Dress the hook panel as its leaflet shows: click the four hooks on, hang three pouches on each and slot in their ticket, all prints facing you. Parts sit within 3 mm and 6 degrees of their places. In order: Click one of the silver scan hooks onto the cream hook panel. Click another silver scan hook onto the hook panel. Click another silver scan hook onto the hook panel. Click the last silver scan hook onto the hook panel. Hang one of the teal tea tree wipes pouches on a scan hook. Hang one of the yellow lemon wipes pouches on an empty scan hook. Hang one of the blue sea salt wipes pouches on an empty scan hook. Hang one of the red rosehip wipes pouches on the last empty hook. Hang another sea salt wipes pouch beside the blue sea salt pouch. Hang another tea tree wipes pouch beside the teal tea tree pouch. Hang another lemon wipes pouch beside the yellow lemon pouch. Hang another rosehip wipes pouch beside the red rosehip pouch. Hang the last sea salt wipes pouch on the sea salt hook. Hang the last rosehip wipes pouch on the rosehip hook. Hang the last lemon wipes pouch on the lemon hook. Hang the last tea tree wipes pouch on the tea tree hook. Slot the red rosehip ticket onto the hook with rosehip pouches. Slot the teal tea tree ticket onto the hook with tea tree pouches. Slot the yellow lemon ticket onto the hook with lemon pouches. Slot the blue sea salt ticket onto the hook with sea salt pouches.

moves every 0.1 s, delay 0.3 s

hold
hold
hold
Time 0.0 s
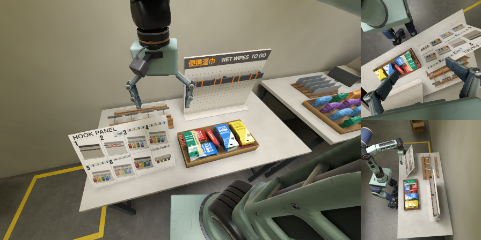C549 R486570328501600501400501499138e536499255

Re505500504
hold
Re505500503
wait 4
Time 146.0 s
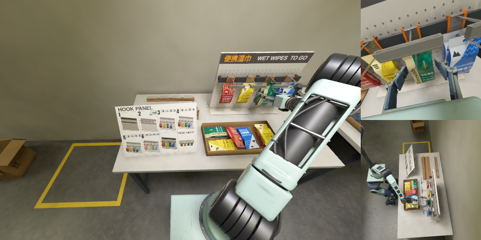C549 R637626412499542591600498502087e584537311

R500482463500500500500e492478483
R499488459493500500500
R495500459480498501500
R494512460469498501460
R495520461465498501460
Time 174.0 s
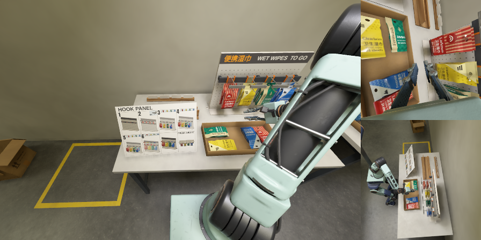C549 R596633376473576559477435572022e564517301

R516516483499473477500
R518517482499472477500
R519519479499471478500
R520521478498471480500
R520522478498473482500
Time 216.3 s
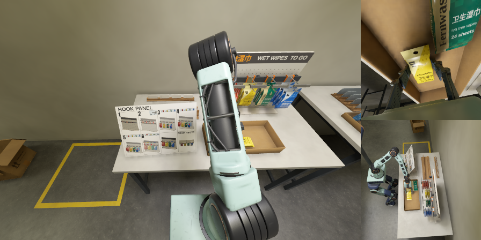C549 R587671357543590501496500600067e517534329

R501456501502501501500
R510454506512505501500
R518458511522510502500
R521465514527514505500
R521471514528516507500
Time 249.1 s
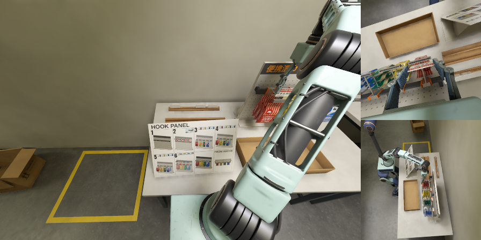C549 R623588374500599488400500500077e573528311

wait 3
R501501498e504500497
R502502497
R502502496
R501502496
R501503495
R502504496
R501505497
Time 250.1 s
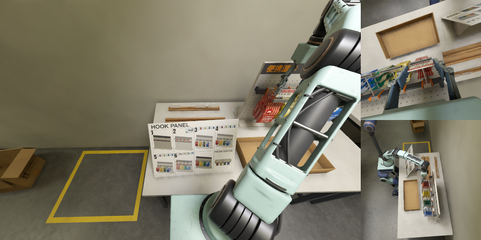C549 R624588373500599488400500500077e574527309

R501505499500500499500
R500505500
R500505500
R500506500
R500506500
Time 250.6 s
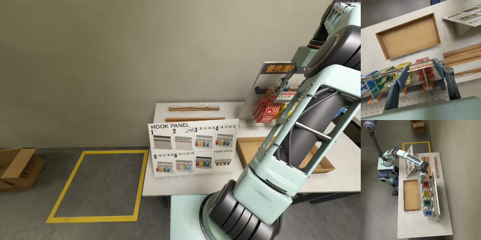C549 R625590371501599488400501500077e573526308

R500506500
R500505500
R500505500
hold
hold
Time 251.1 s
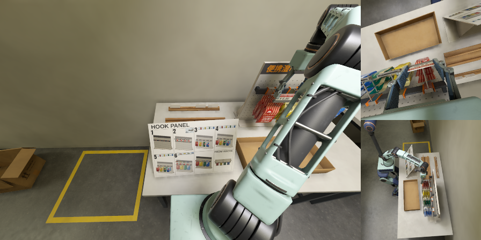C549 R624593371501599488400501500077e573525307

R501501500500500500500
hold
hold
R500501500
R500500500
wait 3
R500500500500500500511
hold
hold
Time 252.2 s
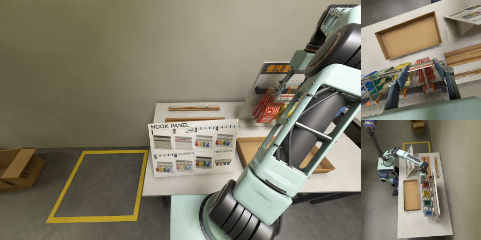C549 R624593371502599488400502500077e573525307

hold
R500498500
R500490501499500501500
R499481503499499501500
R496476505500497500500
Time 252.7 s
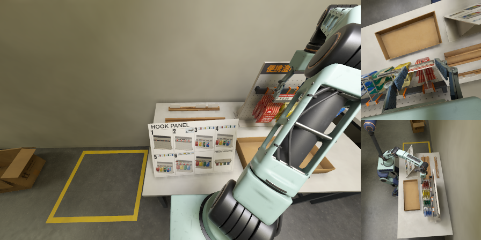C549 R624593371502599488400502500088e573525307

R489475507500494500500
R473484511501486501500
R458497516501478501500
R447502519501471501500
R442505521501467502496
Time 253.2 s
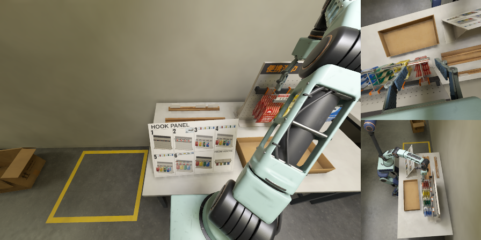C549 R621582374502599488400501492088e572527310

R440509522501466502500
R443512522501466501500
R444514524501465501500
R447517523501466501500
R448521524502466501500
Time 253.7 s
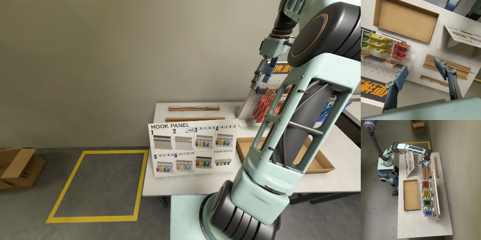C549 R591585385505600492422499438084e561519308

R450524524502466501500
R453527524502465501500
R454530524503465500500
R455532523503465500500
R456534523503466500500
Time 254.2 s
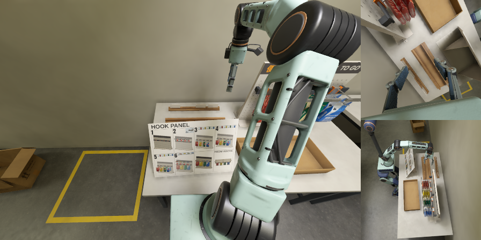C549 R565595398508600497470500405084e553519312

R458537524503466499500e497517519
R457539523504465499500
R456539522504466499500
R455538522504466499500
R453539522504465498500
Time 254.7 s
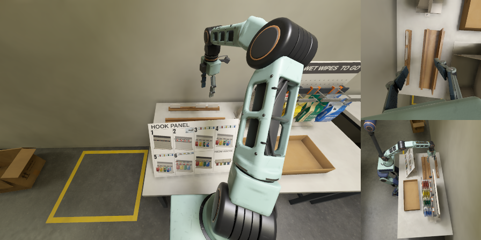C549 R540613411508600506536503407084e549527321

R454538522504466497500
R451537521504466497500
R451535520504468497500
R457529517504472497500
R464523514504477498500
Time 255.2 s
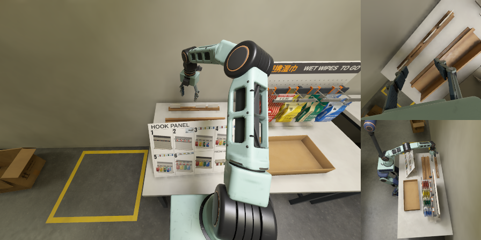C549 R512637424504599516589504455084e543540334

R475516511503484498500
R485511508502490499500
R493505503
hold
R500499500500500500500
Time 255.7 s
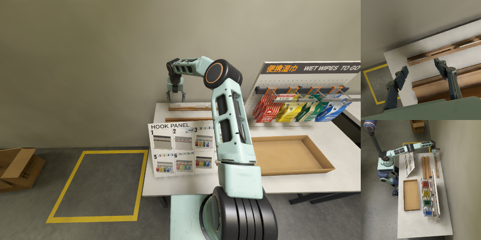C549 R493650432501598522600500497084e532555343

hold
hold
R500511503
R499522506500499500500
R498527507
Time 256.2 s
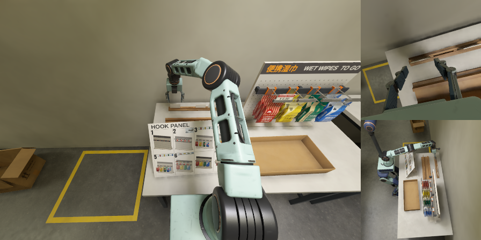C549 R491651433500598522600500501084e531557343

R499524506
R500522505
R500517504
R500509503
hold
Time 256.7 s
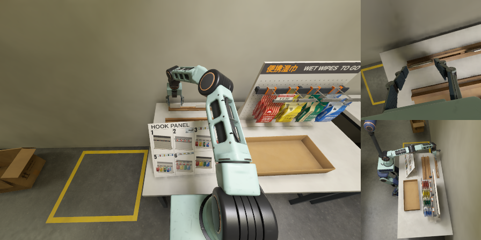C549 R491661435500598522600500501084e529565346

R500499500
R500499499501500500491
hold
R500500500500500500500
hold
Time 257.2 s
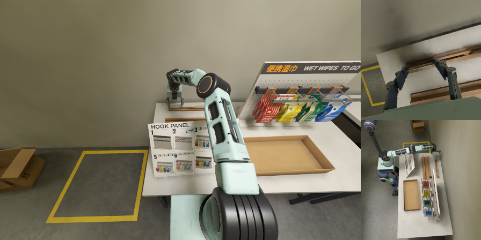C549 R491666436500597522600500502084e528568347

hold
hold
hold
R500491500
R500480500
R500468500
